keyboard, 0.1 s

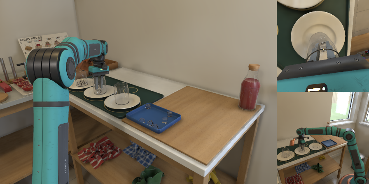R -249 447 1136, -11 99 -8, -70 -14 -70, 21. Camera 500, -2 40 92, 100 4 0

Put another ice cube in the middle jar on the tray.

> z10
